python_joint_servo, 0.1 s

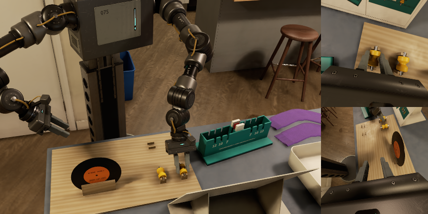R joints 33 74 -24 110 -70 22 -129, 451 -378 232, 22 67 -71, 95 -31 0, 34. L joints 81 -4 -119 58 -41 -16 -44, 677 -17 39, 47 -15 -87, -31 -95 0, 29. Torso joints 768. Base. Camera 1293 -547 956, -66 44 -61, 54 84 3
right.servo_j([0.577, 1.297, -0.416, 1.923, -1.228, 0.381, -2.256])
right.gripper.move(0.034)
left.servo_j([1.412, -0.073, -2.070, 1.013, -0.718, -0.277, -0.764])
left.gripper.move(0.029)
torso.move(0.768)
base.move(0.000, 0.000, 0.000)

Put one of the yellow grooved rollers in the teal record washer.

left.servo_j([1.417, -0.071, -2.066, 1.021, -0.723, -0.277, -0.761])
left.gripper.move(0.000)
